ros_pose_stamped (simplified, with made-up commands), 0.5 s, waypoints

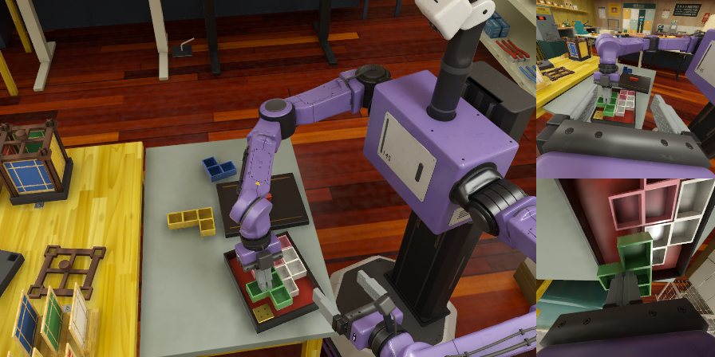R 555 90 77, 0 31 -95, -100 0 1, 4. L 472 263 254, 7 -98 -19, -99 -4 -12, 94. Base. Camera 818 673 1090, -30 -63 -72, -90 43 0
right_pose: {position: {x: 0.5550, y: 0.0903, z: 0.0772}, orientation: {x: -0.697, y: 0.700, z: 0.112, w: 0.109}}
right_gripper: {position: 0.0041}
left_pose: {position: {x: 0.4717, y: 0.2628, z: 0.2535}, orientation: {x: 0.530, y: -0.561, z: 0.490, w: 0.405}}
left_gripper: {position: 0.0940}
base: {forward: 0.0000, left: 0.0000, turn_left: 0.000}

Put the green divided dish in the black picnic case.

right_pose: {position: {x: 0.5574, y: 0.0918, z: 0.0717}, orientation: {x: -0.690, y: 0.706, z: 0.111, w: 0.112}}
right_gripper: {position: 0.0003}
left_pose: {position: {x: 0.4714, y: 0.2621, z: 0.2538}, orientation: {x: 0.530, y: -0.561, z: 0.490, w: 0.405}}
base: {forward: -0.0001, left: 0.0000, turn_left: 0.000}
